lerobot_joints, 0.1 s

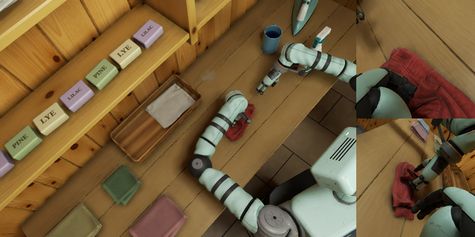R joints 84 51 -52 79 137 -92 -23, 574 -111 936, 0 0 -100, -6 100 0, 51, tips 13 7 104, 18 71 105, 3 71 105. L joints 87 42 -62 90 115 -104 35, 527 78 874, -21 41 -89, -40 79 46, 32, tips 13 -17 104, 18 -62 105, 3 -62 105. Torso joints 168. Base. Camera 158 410 2059, 40 -9 -91, -46 -88 -12
{"right_j1.pos": 83.7, "right_j2.pos": 50.9, "right_j3.pos": -51.7, "right_j4.pos": 79.2, "right_j5.pos": 136.6, "right_j6.pos": -92.2, "right_j7.pos": -22.6, "right_grip.pos": 64, "right_thumb_x.pos": 12.8, "right_thumb_y.pos": 7.3, "right_thumb_z.pos": 104.3, "right_index_x.pos": 18.1, "right_index_y.pos": 71.0, "right_index_z.pos": 105.5, "right_middle_x.pos": 3.4, "right_middle_y.pos": 71.4, "right_middle_z.pos": 105.1, "left_j1.pos": 87.0, "left_j2.pos": 41.9, "left_j3.pos": -61.8, "left_j4.pos": 90.2, "left_j5.pos": 114.9, "left_j6.pos": -104.4, "left_j7.pos": 34.6, "left_grip.pos": 40, "left_thumb_x.pos": 13.1, "left_thumb_y.pos": -17.1, "left_thumb_z.pos": 104.2, "left_index_x.pos": 17.7, "left_index_y.pos": -61.6, "left_index_z.pos": 105.3, "left_middle_x.pos": 3.3, "left_middle_y.pos": -62.1, "left_middle_z.pos": 105.3, "t1.pos": 168.4, "forward.pos": 0.0, "left.pos": 0.0, "turn_left.pos": 0.0}

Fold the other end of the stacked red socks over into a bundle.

{"right_j1.pos": 83.7, "right_j2.pos": 50.9, "right_j3.pos": -51.7, "right_j4.pos": 79.2, "right_j5.pos": 136.5, "right_j6.pos": -92.2, "right_j7.pos": -22.6, "right_grip.pos": 63, "right_thumb_x.pos": 12.9, "right_thumb_y.pos": 6.9, "right_thumb_z.pos": 104.3, "right_index_x.pos": 18.0, "right_index_y.pos": 71.2, "right_index_z.pos": 105.4, "right_middle_x.pos": 3.4, "right_middle_y.pos": 71.6, "right_middle_z.pos": 105.1, "left_j1.pos": 87.0, "left_j2.pos": 41.9, "left_j3.pos": -61.8, "left_j4.pos": 90.2, "left_j5.pos": 114.9, "left_j6.pos": -104.4, "left_j7.pos": 34.6, "left_grip.pos": 43, "left_thumb_x.pos": 13.0, "left_thumb_y.pos": -15.6, "left_thumb_z.pos": 104.1, "left_index_x.pos": 17.8, "left_index_y.pos": -63.3, "left_index_z.pos": 104.8, "left_middle_x.pos": 3.2, "left_middle_y.pos": -62.9, "left_middle_z.pos": 105.1, "t1.pos": 168.4, "forward.pos": -0.2, "left.pos": 0.0, "turn_left.pos": 0.0}
